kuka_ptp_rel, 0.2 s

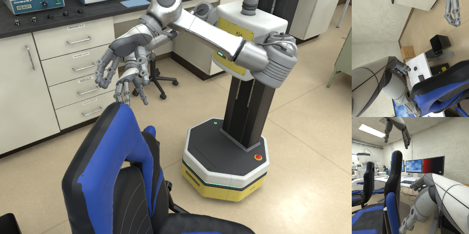R joints 52 33 -32 95 -119 43 -140, 672 65 906, 9 74 -67, 88 26 40, 104, tips 9 -10 133, 25 112 135, 7 113 135, -11 113 131. L joints 97 54 -63 88 60 -80 -14, 801 246 1140, 47 62 -63, -67 71 19, 104, tips 9 10 133, 25 -112 135, 6 -113 135, -11 -113 131. Torso joints 534. Camera 1085 823 1552, -48 -60 -64, -80 59 4

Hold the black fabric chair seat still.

R: PTP_REL {A1 -0.85, A2 -2.59, A3 -0.67, A4 -1.19, A5 -2.60, A6 -0.82, A7 -0.09}
L: PTP_REL {A1 -1.87, A2 0.45, A3 -0.34, A4 -0.89, A5 -0.84, A6 2.30, A7 -0.95}
L: SET_thumb({thumb_x 0.0, thumb_y -2.0, thumb_z 0.0})
L: SET_index({index_x 0.0, index_y 2.0, index_z 0.0})
L: SET_middle({middle_x 0.0, middle_y 2.0, middle_z 0.0})
L: SET_ring({ring_x 0.0, ring_y 2.0, ring_z 0.0})
